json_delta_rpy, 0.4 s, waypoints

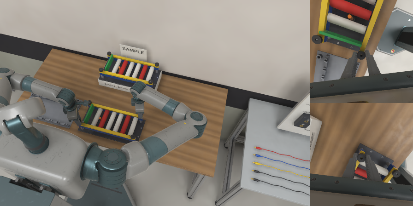R 533 -177 906, 0 1 -100, -94 -34 0, 26. L 386 151 906, 0 0 -100, -88 -47 0, 26. Base. Camera -145 -449 2235, 50 14 -86, 28 -96 1

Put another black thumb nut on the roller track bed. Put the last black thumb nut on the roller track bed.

{"right": {"position": {"x": 0.0, "y": 0.0, "z": -10.0}, "rotation": {"roll": 0.0, "pitch": -0.1, "yaw": 0.0}, "grip": 0.13}, "left": {"position": {"x": 0.0, "y": 0.0, "z": -8.0}, "rotation": {"roll": 0.0, "pitch": -0.1, "yaw": 0.0}, "grip": 0.13}, "base": {"forward": 0.0, "left": 0.2, "turn_left": 0.0}}
